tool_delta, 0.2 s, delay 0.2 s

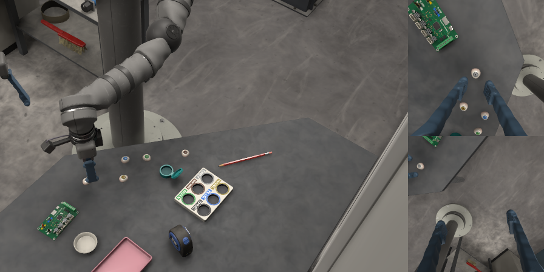R -463 1053 879, 0 100 0, -96 0 -29, 124. L -227 1202 782, 2 100 -3, -29 3 96, 35. Camera 2048, 6 79 61, 100 -7 0

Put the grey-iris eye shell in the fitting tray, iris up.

R500500500500500500500 L514495502502501505500
